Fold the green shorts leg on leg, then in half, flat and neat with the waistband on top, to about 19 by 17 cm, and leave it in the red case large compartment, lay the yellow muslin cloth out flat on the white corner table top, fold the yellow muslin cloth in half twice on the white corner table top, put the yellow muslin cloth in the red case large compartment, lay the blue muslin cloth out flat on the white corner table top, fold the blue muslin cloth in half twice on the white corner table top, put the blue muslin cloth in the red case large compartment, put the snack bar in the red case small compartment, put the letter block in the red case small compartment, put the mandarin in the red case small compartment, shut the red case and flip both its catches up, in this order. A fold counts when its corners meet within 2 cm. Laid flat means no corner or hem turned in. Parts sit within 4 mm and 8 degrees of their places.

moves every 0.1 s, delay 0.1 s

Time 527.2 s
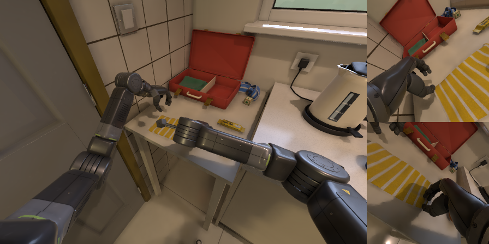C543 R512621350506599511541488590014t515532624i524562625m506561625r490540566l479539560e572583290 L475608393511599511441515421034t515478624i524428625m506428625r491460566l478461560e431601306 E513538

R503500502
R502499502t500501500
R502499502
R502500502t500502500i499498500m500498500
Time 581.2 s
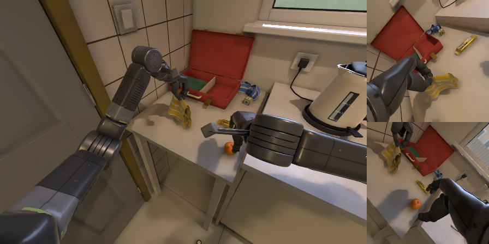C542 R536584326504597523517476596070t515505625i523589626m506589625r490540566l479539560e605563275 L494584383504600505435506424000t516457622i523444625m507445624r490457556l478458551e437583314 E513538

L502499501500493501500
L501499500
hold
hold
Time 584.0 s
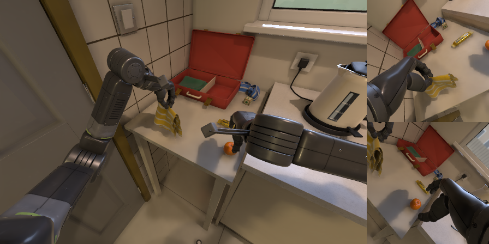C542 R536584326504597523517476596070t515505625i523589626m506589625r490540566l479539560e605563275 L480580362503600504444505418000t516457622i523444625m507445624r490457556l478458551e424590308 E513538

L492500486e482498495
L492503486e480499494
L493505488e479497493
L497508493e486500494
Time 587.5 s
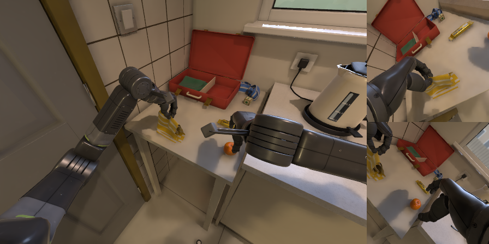C542 R536584326504597523517476596070t515505625i523589626m506589625r490540566l479539560e605563276 L482594365501600501444502417000t516457622i523444625m507445624r490457556l478458551e419593305 E513538

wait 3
L500500500
L501501501
L503502503
L504503504
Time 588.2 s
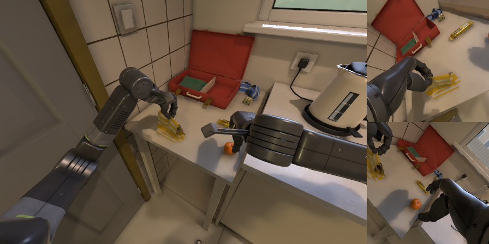C542 R536584326504597524517476596070t515505625i523589626m506589625r490540566l479539560e605563276 L482595365501600501444502417000t516457622i523444625m507445624r490457556l478458551e419593305 E513538

L504503505
L504504505
L504504505501500499500
L504505505
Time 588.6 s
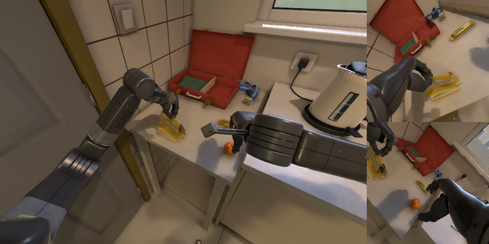C542 R536584326504597523517476596070t515505625i523589626m506589625r490540566l479539560e605563275 L484597368501600501444502417000t516457622i523444625m507445624r490457556l478458551e421593305 E513538

L503505504
L503505504
L503505505
L504506505
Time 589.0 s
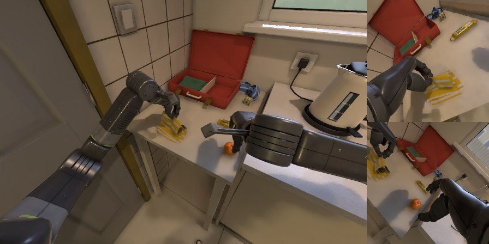C542 R536584326504597524517476596070t515505625i523589626m506589625r490540566l479539560e605563275 L485599370502600502444503417000t516457622i523444625m507445624r490457556l478458551e422594305 E513538

L504506504
L504506504
L503506504
L503506504
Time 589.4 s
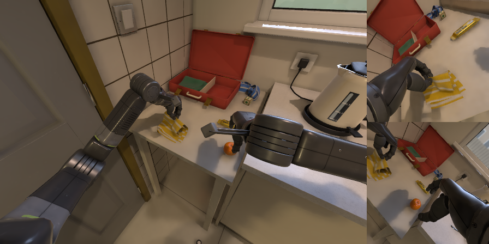C542 R536584326504597524517476596070t515505625i523589626m506589625r490540566l479539560e605563275 L487602372502600502444503417000t516457622i523444625m507445624r490457556l478458551e423594305 E513538

L503506504
L503506504
L503506504
L503506504
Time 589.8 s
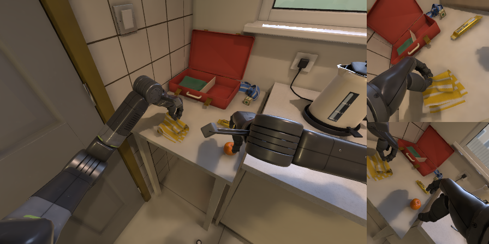C542 R536584326504597524517476596070t515505625i523589626m506589625r490540566l479539560e605563275 L488605374502600502444502417000t516457622i523444625m507445624r490457556l478458551e425595305 E513538

L503506503
L503506503
L503506503
L503507503
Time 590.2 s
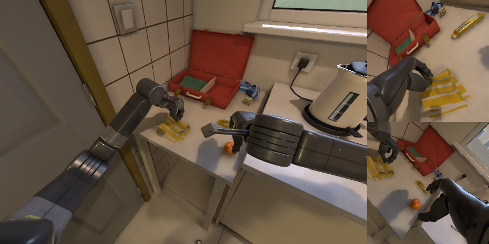C542 R536584326504597524517476596070t515505625i523589626m506589625r490540566l479539560e605563275 L489608376502600502444503417000t516457622i523444625m507445624r490457556l478458551e426595305 E513538

L502507502
L502506501
L501504501
L501503501
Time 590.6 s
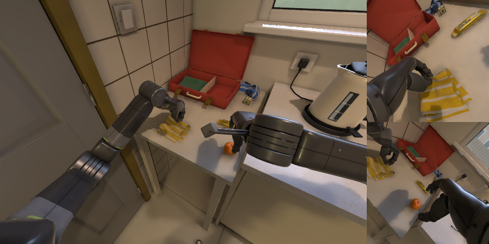C542 R536584326504597524517476596070t515505625i523589626m506589625r490540566l479539560e605563275 L490611377502600502444503417000t516457622i523444625m507445624r490457556l478458551e427596305 E513538

hold
hold
L500499499
hold
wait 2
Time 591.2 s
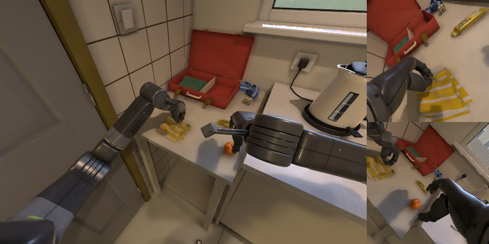C542 R536584326504597524517476596070t515505625i523589626m506589625r490540566l479539560e605563275 L490612377502600502444503417000t516457622i523444625m507445624r490457556l478458551e427596305 E513538

L500500499
L500501500
L500503500
L500503500501500499500
L501504499
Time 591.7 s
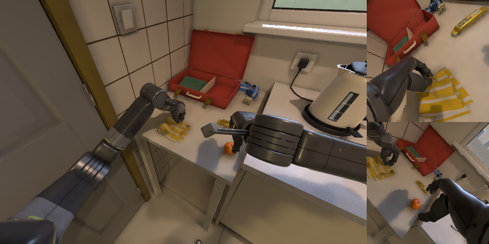C542 R536584326504597524517476596070t515505625i523589626m506589625r490540566l479539560e605563275 L490613378502600502444503417000t516457622i523444625m507445624r490457556l478458551e427597304 E513538

L500504499
L501504499501500500500
L500504500
L500502500501500500500
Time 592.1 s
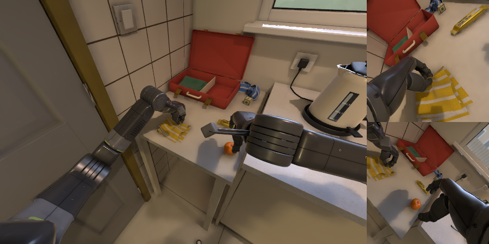C542 R536584326504597524517476596070t515505625i523589626m506589625r490540566l479539560e605563276 L491615378503600504444504417000t516457622i523444625m507444625r490457556l478458551e427598304 E513538

hold
L500499499
hold
hold
L500499499
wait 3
Lt501490496
Lt500496499i500503499m499503499r500500503l501502502
Lt500506501i500498500m500497500r500502508l501502506
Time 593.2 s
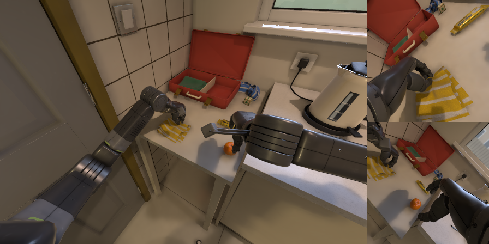C542 R536584326504597523517476596070t515505625i523589626m506589625r490540566l479539560e605563276 L491615378503600504444505417000t516457622i523444625m507444625r490457556l478458551e427598304 E513538

L501499500t499510502i500496501m500495501r500502506l501502507
L501500501t499512502i500494501m500494501
L502499502t499511501r500500502l500501502
L501500501t500511501i500497500m500497500r500500502l500500502
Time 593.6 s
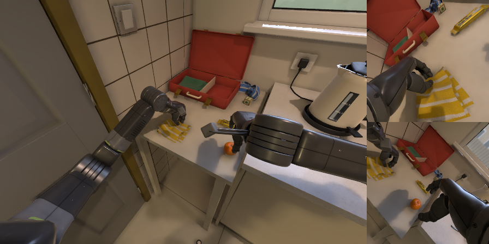C542 R536584326504597524517476596070t515505625i523589626m506589625r490540566l479539560e605563275 L491615378503600504444505417011t515465624i523439626m506439626r490459563l479461558e427598304 E513538

L501501501t500510501i500498500m500497500r500500502
L501500501t500510501i500497500m500496500r500500502
L501500501t500509501i500497500
L501501500t500510501i500496500m500496500
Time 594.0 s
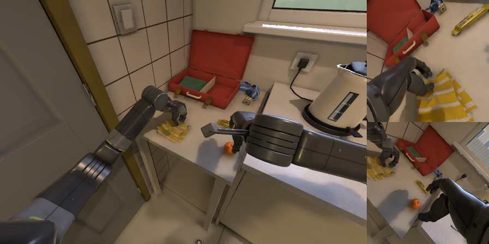C542 R536584326504597524517476596070t515505625i523589626m506589625r490540566l479539560e605563276 L492615380503600504444505417023t515473624i523435626m506435626r490459566l479461560e428597304 E513538

L501501500t500508500
L501501501t500509500i500496500m500496500
L501500501
L501500500
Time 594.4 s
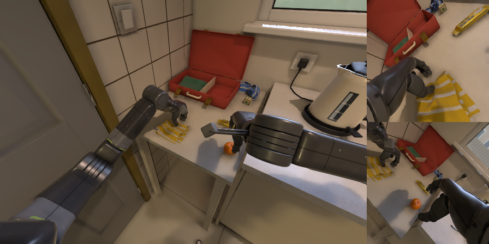C542 R536584326504597524517476596070t515505625i523589626m506589625r490540566l479539560e605563276 L492615380503600504444505417034t515479624i523431626m506430626r490459566l479461560e429597305 E513538

Lt501503501
hold
Lt501501501
Lt501500501
Lt501499500
hold
L500500499t502499500
Lt502499500
Lt502498500
Lt501498500
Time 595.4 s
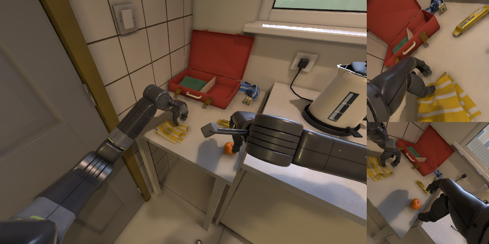C542 R536584326504597524517476596070t515505625i523589626m506589625r490540566l479539560e605563276 L492615380502600504444504417032t515477625i523430626m506429626r490459566l479461560e429597305 E513538

Lt501497500
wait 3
Lt500498500
hold
hold
R496500502499497500500t500504500i500496500m500495500 L500498500
R491502505498495500500t500509500i500490500m500489500 L500497500
R487504508497492500500t500511500i500489500m500488500 L500494499
R483505509497489500500t500510500i500489500m500488500 L499492499
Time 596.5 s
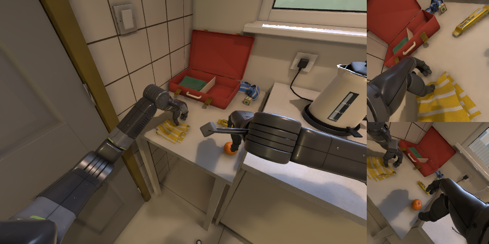C542 R534585328503598522513478597056t515511625i523582626m506581625r490540566l479539560e604563277 L492615381502600504444504417031t515476625i523430626m506429626r490459566l479461560e429597305 E513538

R481506511496487500500t500509500i500489500m500490500 L498490499
R479507512496486500500t500509500i500495500m500495500 L499491499t500497500i500504500m500504500
R480508513496486500500t500503500i500496500m500497500 L499492498t500495500i500506500m500506500
R481509513495486500500i500499500m500499500 L499493498t500499500i500502500m500501500
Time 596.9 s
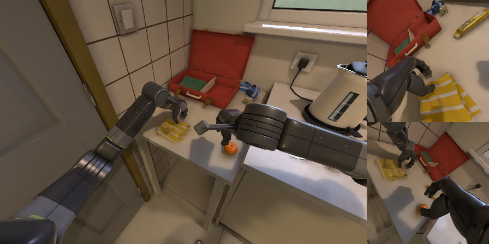C542 R526588332500599516495484599034t515522625i523571626m506571625r490540566l479539560e601564279 L492611380503600504444505417027t515474625i523432626m506431626r490459566l479461560e429596306 E513538

R481509512495485500500t500504498i500496499m500497499r500500499l500500499 L498494499t500494499i500504499m500503499r500500499l500500499
R482510511496485500500t500502500i500499500m500499500r499500500l501500500 L497495499501499499500t499498500i500502500r500501500
R482510511497485499500t500505500i500498500m500498500e491500506 L493495498502498499500t500496499i500504499m500504499
R482511512497486499500t500508498i500496499m500497499r500501498l500500498 L489496498503496498500t500501500i501500500m500501500r500500501l501500500
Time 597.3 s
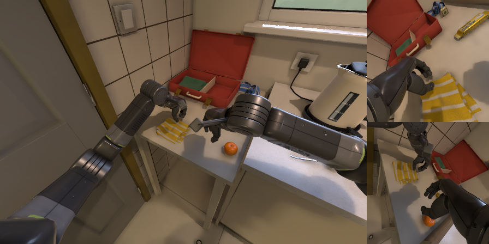C542 R518593338498600508472491596029t515525624i523569625m506568625r490540566l479539559e597565281 L490609380503600505445506417018t515469624i523437625m506436625r490460566l478461559e427596305 E513538

R482511512497486499500t500499500i500501500m500501500r501500500l500499500 L485497498503496498500i500499500
R482512512497486499500r500500501l500500501 L481498499503496498500
R483512511497485498500 L478497499503496498500
R484513511497485498500 L476497498503496498500
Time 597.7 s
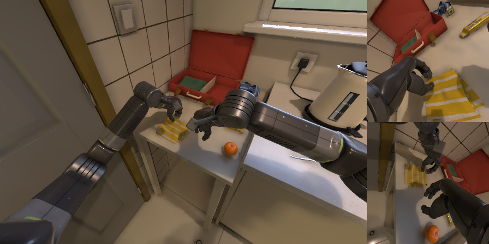C542 R511597342499600504456496590029t515525624i523569625m506569625r490540566l479539560e591566284 L484609380506599509449511414019t515470624i524436625m506436625r490460566l479461559e421598302 E513538

R486514510497486499500 L475497497503496498500
R486515509497486499500 L475498497503496499500
R488516507497486499500 L476499496503496499500
R489517506497486498500 L478500495504496498500
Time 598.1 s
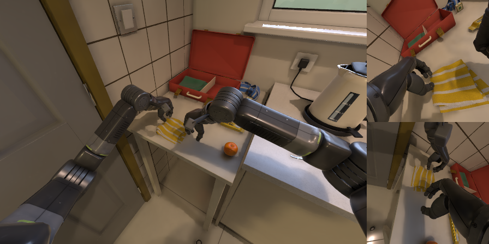C543 R507609347501600499438502578030t515524624i523569625m506569625r490540566l479539560e587573288 L476614380507599514455516412019t515470624i523436625m506436625r490460566l479461559e416605298 E513538

R491517505498486498500 L481505493504495498500
R493517504499487498500 L483510491505495498500
R496515502499490499500 L486512491504496498500
R497511501499493499500 L489510493503497499500
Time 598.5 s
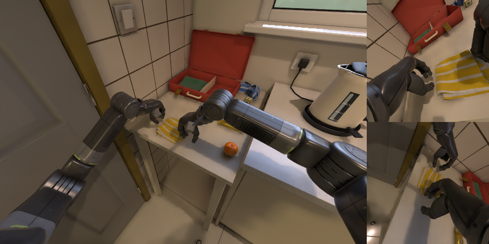C543 R504617350505600496425506565030t515524624i523569625m506569625r490540566l479539560e582576290 L468617378509597520461522411019t515470624i523436625m506436625r490460566l479461559e409609290 E513538

R499506500500496500500 L495505496
L499501498501499500500
hold
R501498499500500500500
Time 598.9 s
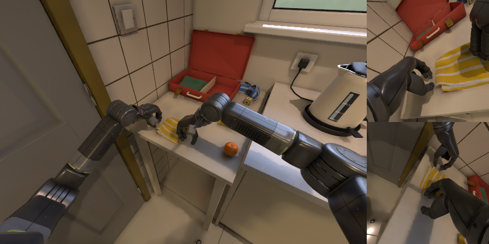C543 R503619350505600496421507561030t515524624i523569625m506569625r490540566l479539560e581577290 L466619377510597523464525410019t515470624i523436625m506436625r490460566l479461559e408610288 E513538

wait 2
R500499499
hold
L502498499
hold
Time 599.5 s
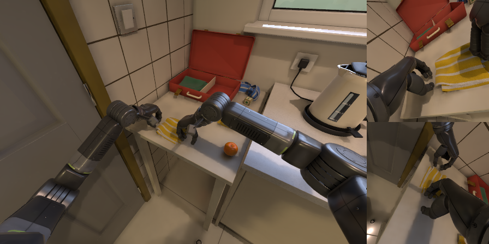C543 R503619350505600496421507561030t515524624i523569625m506569625r490540566l479539560e581577290 L466619377510597523464525410019t515470624i523436625m506436625r490460566l479461559e408610288 E513538

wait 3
R501501499
R501502499
R501503499
R500503499
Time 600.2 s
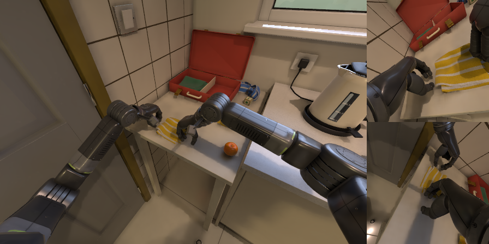C543 R503620350505600496421507561030t515524624i523569625m506569625r490540566l479539560e581577290 L467619377510597523464525410019t515470624i523436625m506436625r490460566l479461559e408610288 E513538

R500503499
hold
R501500499
hold
R501499499
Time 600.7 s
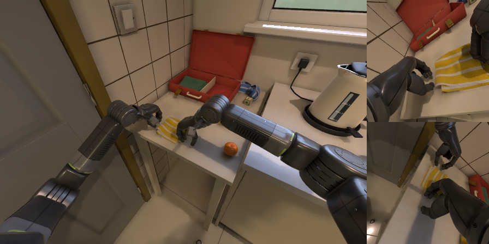C543 R503621350505600496421507561030t515524624i523569625m506569625r490540566l479539560e581578290 L466619377509597523464525410019t515470624i523436625m506436625r490460566l479461559e408610288 E513538

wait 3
Ri501500500
hold
hold
L501498499
L502498499
L504497499
Ri499500500 L505497499
L505497499
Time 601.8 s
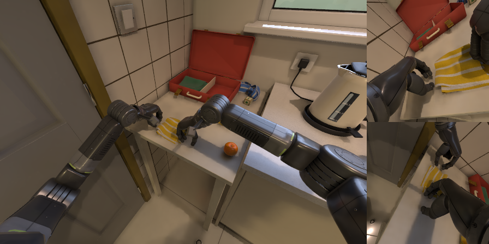C543 R503621350505600496421507561030t515524624i524569625m506569625r490540566l479539560e581578290 L468618377509597523464525410019t515470624i523436625m506436625r490460566l479461559e409610289 E513538

L505498498
L505498498
L505498497500499501500
L505499497
